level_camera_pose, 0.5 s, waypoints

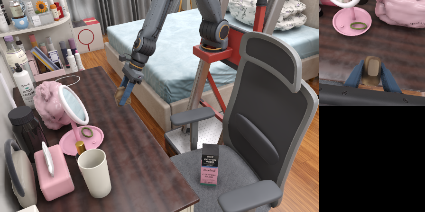R -222 663 1017, -49 84 -24, -44 1 90, 46. Camera 1502, -3 57 82, 100 6 0
R445666504451584476456501590046

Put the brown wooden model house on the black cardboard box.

R445662504451584476456501590040
